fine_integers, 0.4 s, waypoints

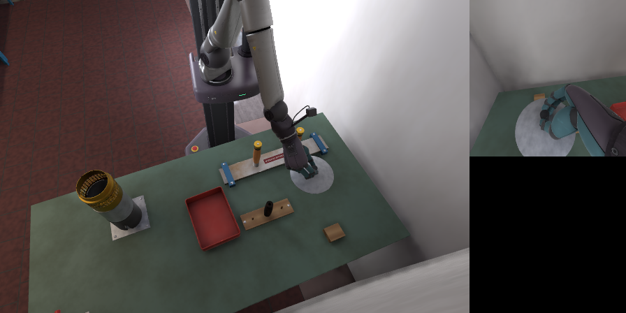R 547 255 197, 16 61 -78, 97 -25 0, 14, tips 15 31 124, 23 61 125, 6 61 125, -10 42 56, -22 42 51. Base. Camera 926 -69 987, -51 8 -86, 18 98 -2
54693,25478,19682,-20738,-16148,-7413,1432,1467,3141,12357,2308,6096,12484,647,6050,12456,-1003,4233,5609,-2187,4179,5073,0,0,0

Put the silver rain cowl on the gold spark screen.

54254,10666,26359,-23804,-12713,-8475,0,1695,5117,11658,2152,5033,12098,590,5069,12029,-1053,4181,5671,-2114,4102,5129,3,3,0
